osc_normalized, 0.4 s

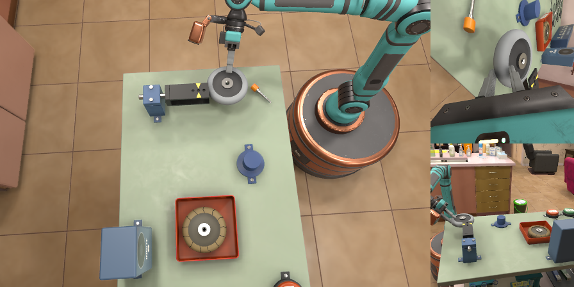R 672 208 1083, -2 74 -67, -2 67 74, 29. Camera 633 750 1996, 4 -28 -96, -99 -17 0

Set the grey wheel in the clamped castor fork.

[0.160, 0.083, -0.001, 0.001, 0.003, 0.001, 1.00]
